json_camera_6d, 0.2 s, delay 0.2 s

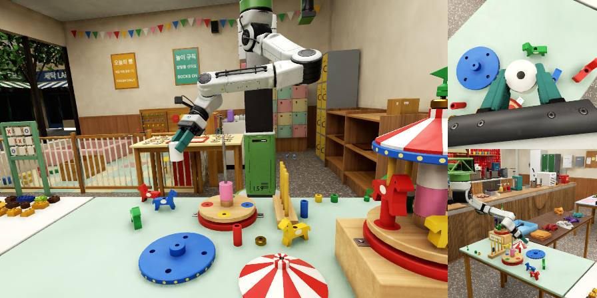R -159 -7 795, -51 81 -30, -64 -12 76, 41. Base. Camera 382, -5 -98 -20
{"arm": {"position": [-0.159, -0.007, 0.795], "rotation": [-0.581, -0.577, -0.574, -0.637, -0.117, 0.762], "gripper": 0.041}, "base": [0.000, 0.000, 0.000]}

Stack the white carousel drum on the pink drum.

{"arm": {"position": [-0.065, -0.083, 0.763], "rotation": [-0.544, -0.571, -0.615, -0.695, -0.103, 0.711], "gripper": 0.031}, "base": [0.000, 0.000, 0.000]}
